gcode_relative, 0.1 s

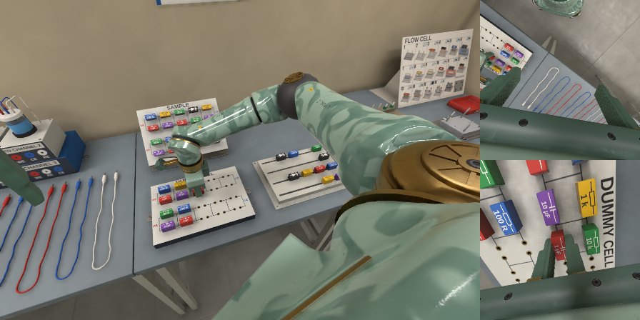R 476 -231 42, 0 0 -100, 90 -43 0, 16. L 341 77 414, 0 0 -100, 0 100 0, 110. Base. Head -44 46. Camera 96 -56 596, 50 -48 -72, -69 -72 0

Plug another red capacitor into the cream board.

T1 G91 G1 X0.0 Y0.0 Z0.0 A0.0 B0.0 C0.0 S0.0
